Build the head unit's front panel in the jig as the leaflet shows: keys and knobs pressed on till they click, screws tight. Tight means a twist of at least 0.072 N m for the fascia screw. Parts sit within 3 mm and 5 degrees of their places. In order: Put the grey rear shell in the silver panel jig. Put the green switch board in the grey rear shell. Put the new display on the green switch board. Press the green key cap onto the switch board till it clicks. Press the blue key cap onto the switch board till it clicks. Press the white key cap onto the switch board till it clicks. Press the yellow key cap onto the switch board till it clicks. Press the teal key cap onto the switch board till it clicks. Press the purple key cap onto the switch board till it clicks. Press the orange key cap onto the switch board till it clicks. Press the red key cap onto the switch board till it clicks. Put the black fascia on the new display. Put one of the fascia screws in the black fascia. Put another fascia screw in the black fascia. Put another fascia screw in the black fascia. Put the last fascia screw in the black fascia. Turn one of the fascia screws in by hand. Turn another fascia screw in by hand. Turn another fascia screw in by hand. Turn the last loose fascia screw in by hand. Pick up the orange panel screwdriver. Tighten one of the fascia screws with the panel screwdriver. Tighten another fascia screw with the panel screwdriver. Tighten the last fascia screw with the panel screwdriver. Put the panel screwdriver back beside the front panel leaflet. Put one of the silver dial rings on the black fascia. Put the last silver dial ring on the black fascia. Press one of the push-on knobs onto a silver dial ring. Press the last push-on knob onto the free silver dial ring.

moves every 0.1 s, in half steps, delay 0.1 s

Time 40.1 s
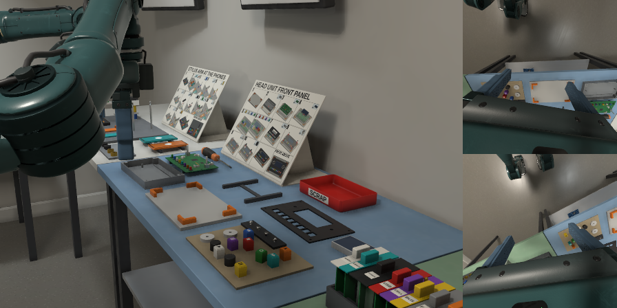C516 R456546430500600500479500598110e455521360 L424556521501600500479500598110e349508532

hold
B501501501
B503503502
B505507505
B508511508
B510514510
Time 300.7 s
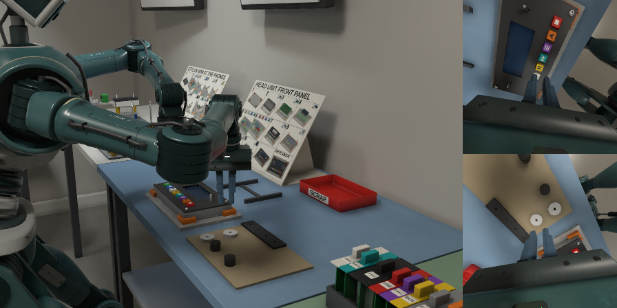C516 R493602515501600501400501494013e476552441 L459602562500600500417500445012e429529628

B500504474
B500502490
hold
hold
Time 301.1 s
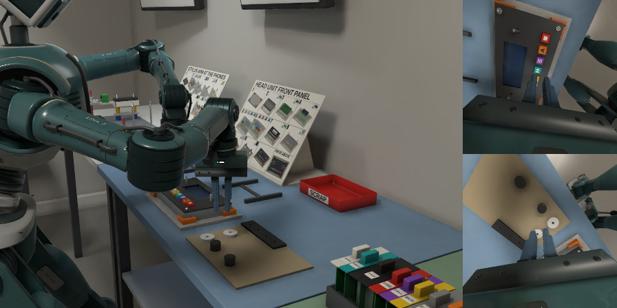C516 R491602507501600501400501503013e468552435 L461602556500600500412500452012e437528625

hold
hold
R502498500500500500537 L500500502500498500540
R507484495500494500500 L503500517500488500540
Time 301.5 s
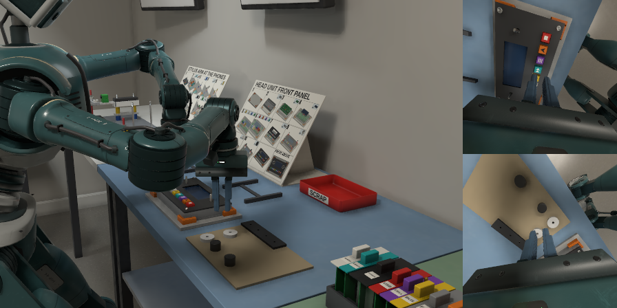C516 R492602507501600501400501503013e468552435 L461602557500600500412500452013e437528625

R514466490500488500500 L506500538500472500539
R525440484500480500500 L508502567500450500500
R536420480500472500500 L513502590500432500500
R541410477500470500500 L515502600500424500500e444498561
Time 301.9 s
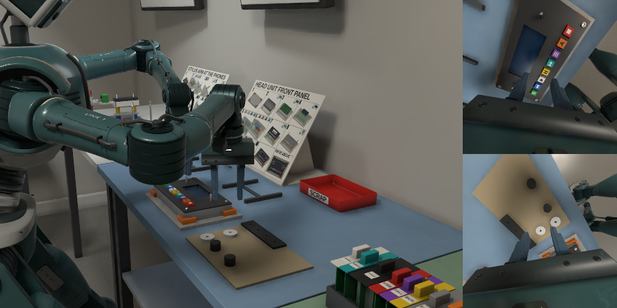C516 R496592505501600501400501491046e468549434 L463603567500600500429500430048e433529631

R541408475498468500500 L516502602500424500500e444496555
R541406473498468500500e504438503 L516502604502422500500e445498549
R541408477500468500500e500422502 L516502604502422500500e445504545
R541410475500470500500e497422506 L514502602500424500500e451504536
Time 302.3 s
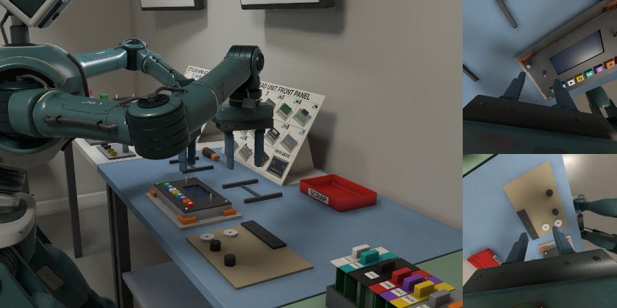C516 R504572499501600500405501468050e469539434 L467603589500600500479500402056e421529643

R539412476500470500500e496430509 L514504604500422500500
R529432483500476500500e496446509 L516502602502422500500
R521454487500484500500e497462508 L516502604502422500500
R512478492498492500500e495476503 L516502604502422500500
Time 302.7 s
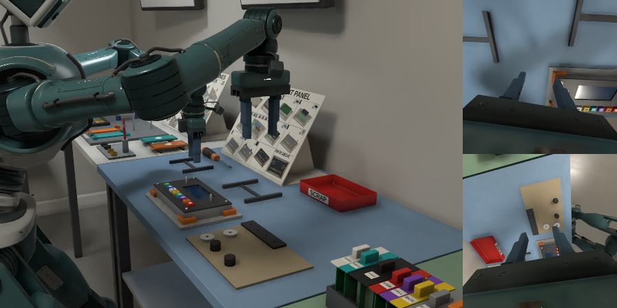C516 R511556495500600500414500450050e469524436 L470603612500600500537500407056e410529651

Re498492502 L514502602500424500500
L516502602500422500500
L516502602502422500500
L514502602502424500500
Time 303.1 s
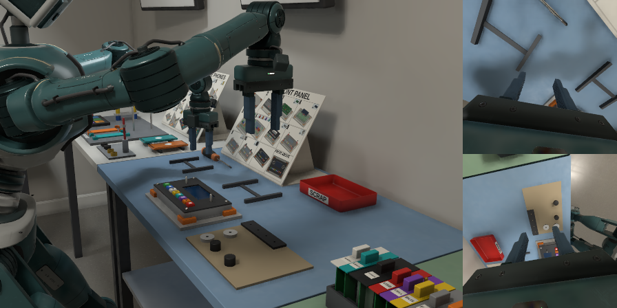C516 R512554494500600500415500448050e468521437 L473604634500600500582500443056e404531654

L514502602502424498500
L516502604502422498500e509500497
L516502604502422500500
L516502602502424500500
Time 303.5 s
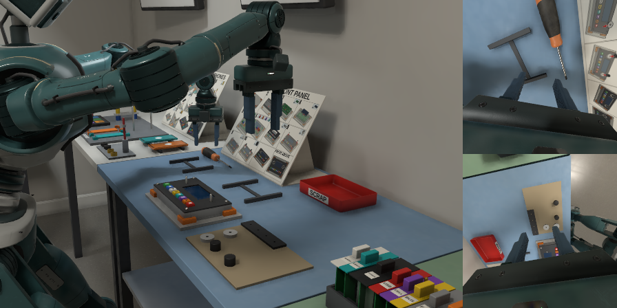C516 R512554494501600500415500448050e468521437 L477604657500600500600500498056e403533655

L515506598502426500500
L514514582502440498500
L510524557500458498500
L505526531500476498500
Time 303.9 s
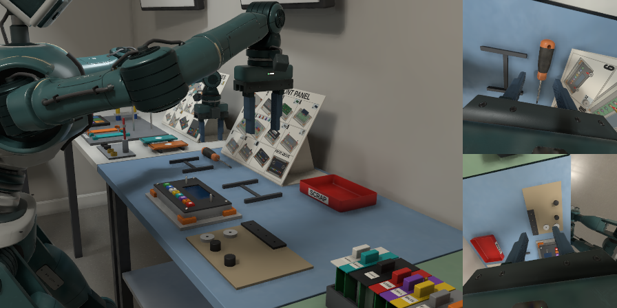C516 R512554494500600500415500448050e468521437 L479607676500600500589500545056e409536652

L502522511502492500500
L502514502
hold
hold
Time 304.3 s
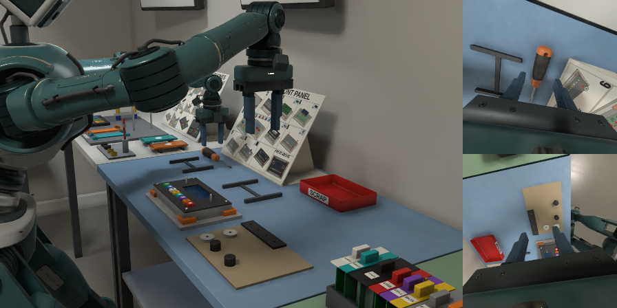C516 R512554494500600500415500448050e468521437 L480611678500600501586500552056e412539650

L500500498
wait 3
L498506500500500500486
L496512499500502500500
L496524499
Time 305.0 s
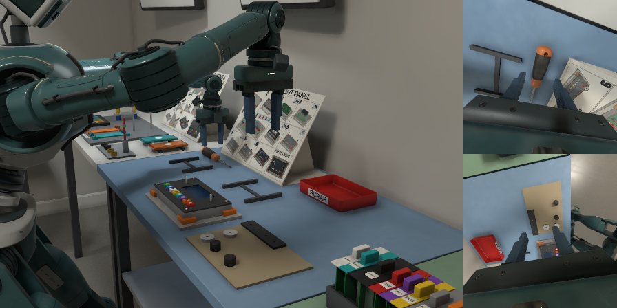C516 R512554494500600500415500448050e468521437 L480611678500600501586500551052e412539650

L498534500500502498500
L500542500
L500540500
L500532498
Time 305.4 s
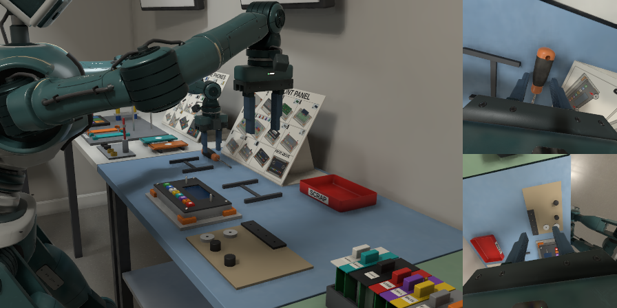C516 R512554494500600500415500448050e468521437 L479618678500600501587499550042e412543650

L500520500500500500460
L500508500500500500460
L500504500500500500461
Le504494499
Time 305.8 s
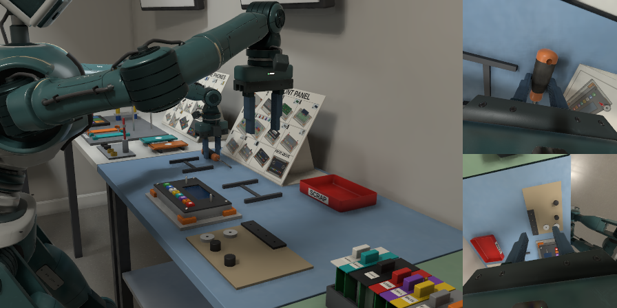C516 R512554494500600500415500448050e468521437 L479622678500600501587499550033e413545649

L500498500
L500488500
L500472500
L500450500
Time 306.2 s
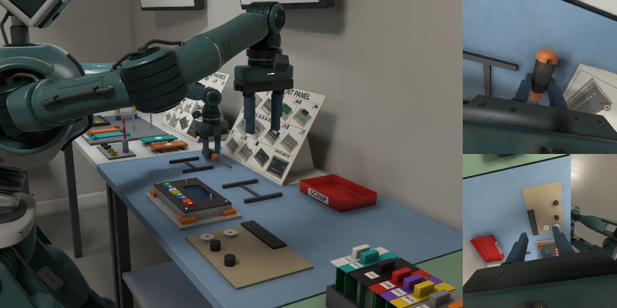C516 R513554494500600500415500448050e468522437 L479622678500600501587499550032e413544649

L498432498
L499430486
L497436469
L494452440e473466514
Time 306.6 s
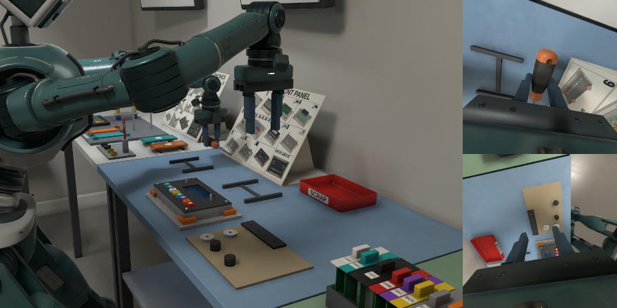C516 R512554494500600500415500448050e468521437 L479609677501600501587499550032e410538652

L491464413e474464512
R500500500 L490470399
L488472396498498502500
L489472401492488499500
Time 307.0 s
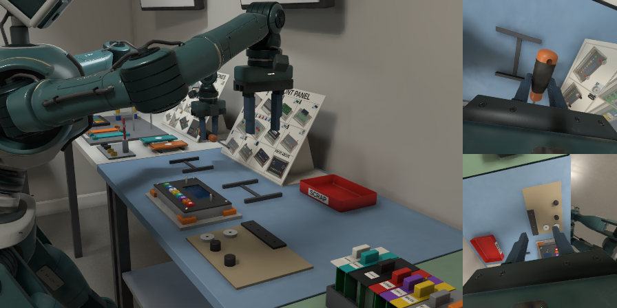C516 R512554494500600500415500448050e468522437 L478600660501600502587499550032e404531654

L492474405487474496500
L495472412475452492500e478492508
L498474420467432490500e470496511
L500472423461424493500e465502512
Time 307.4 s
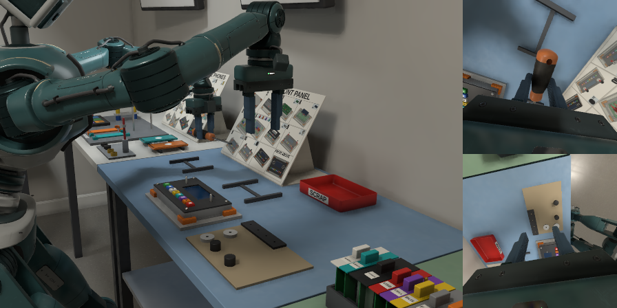C516 R512554494500600500415500448050e468521437 L476594640505600493575501566032e400528656

L497472424456424496500e465506512
L499470427453424502500
L499470427452426506500
L499470425449430511500
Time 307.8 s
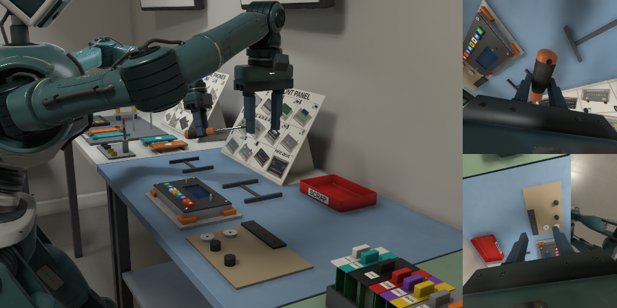C516 R512554494500600500415500448050e468521437 L475588624519593469529525592032e392529658

R500500502 L497468426447432515500
R491494515e497488504 L496468428444434518500
R480488533e500478512 L497468426441438522500e477504504
R466478557e504472525 L496468428441442526500
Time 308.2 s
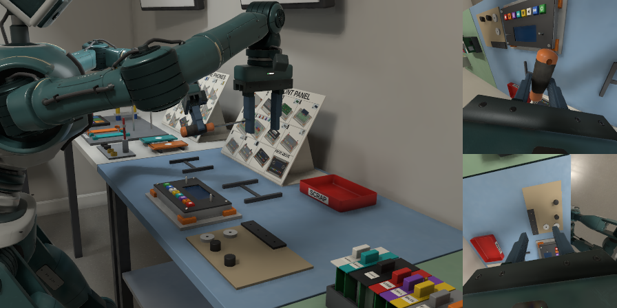C516 R512554495500600500415500448050e468520437 L475582608531580448479559578032e386531660

R454472575 L496466430440446530500
R448470586 L496466430437450534500
R445468590e507460554 L496464428435454535500
R446468588e502452559 L496466430432458539500
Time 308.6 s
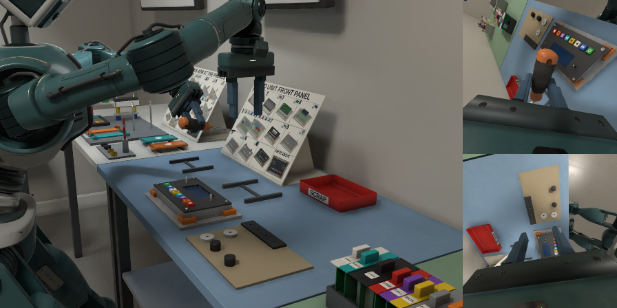C516 R503549510501600499415500448050e470514445 L474575592540560431440575529032e383532660

R446468588e501460563 L496466430432462541500
R446468588 L496466432431468543500e506534501
R446470588e499486540 L496464432431474543500e508552499
R448476586e492462570 L493464434431480545500e511564498
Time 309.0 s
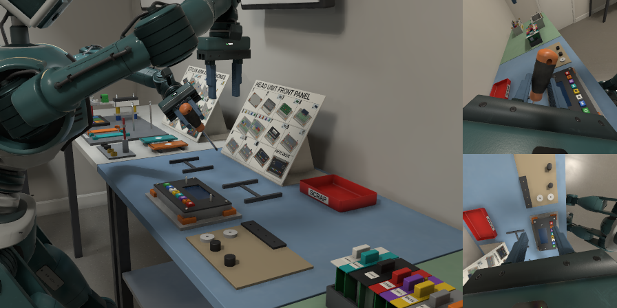C516 R491542529500600499415500448050e471506459 L473567577547535419419553475032e384537661

R450484585500500500500e481454572 L493466436433484543500e514568492
R451492583e483468570 L494474452447490533500e512560492
R452502577 L497482469464496522500e507544493
R454506575 L499490484482498511500e505524495
